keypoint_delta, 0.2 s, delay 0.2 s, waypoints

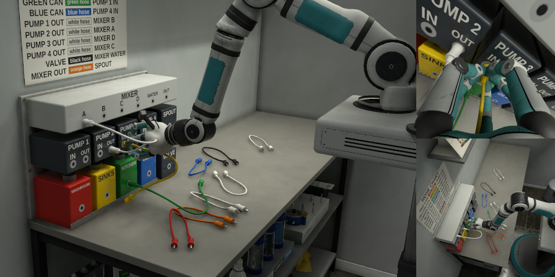R -217 447 1397, -82 33 46, 55 30 78, 10, tips 0 -11 142, 9 -3 141, 7 9 142, -8 14 144, -14 -7 144. Base. Camera 641, 1 29 96, 100 -3 0

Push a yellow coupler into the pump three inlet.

R490498506502501504498499496t500518488i478508482m483478479r516474477l529512476 B500501500
